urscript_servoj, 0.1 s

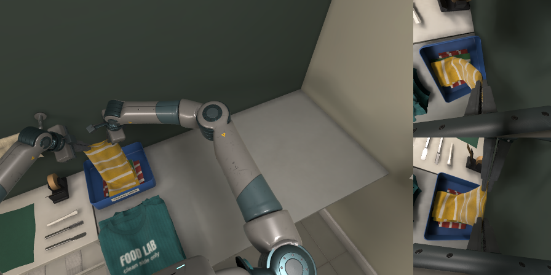R joints 100 8 -102 68 -90 56 -32, 808 85 294, 40 31 -86, 91 0 42, 4. L joints 93 37 -89 80 -92 63 -49, 807 183 294, 40 -30 -87, 91 0 42, 4. Torso joints 787. Base. Camera 46 -52 1119, 56 -23 -79, -42 -91 -4
servoj([1.7416, 0.1342, -1.7769, 1.1801, -1.5661, 0.9742, -0.5500]) # right
rq_move(246) # right
servoj([1.6206, 0.6403, -1.5480, 1.4043, -1.6098, 1.1051, -0.8592]) # left
rq_move(247) # left
set_torso([0.787])
set_base([0.000, 0.000, 0.0000])

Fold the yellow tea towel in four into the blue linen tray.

servoj([1.7107, 0.1142, -1.7809, 1.1143, -1.5838, 0.9418, -0.5865]) # right
rq_move(255) # right
servoj([1.5915, 0.6177, -1.5473, 1.3483, -1.6328, 1.0582, -0.8951]) # left
rq_move(255) # left
set_base([0.000, 0.000, 0.0005])
